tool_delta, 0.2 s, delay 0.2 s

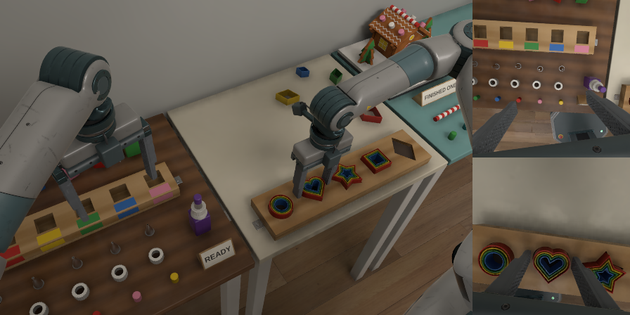R 200 822 584, 0 100 0, 88 0 48, 76. L -201 613 417, 0 100 0, 76 0 65, 128. Base. Camera 865, 1 78 63, 100 -2 0

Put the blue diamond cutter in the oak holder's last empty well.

R511507477500501500500 L500500500500500500500 B500500500
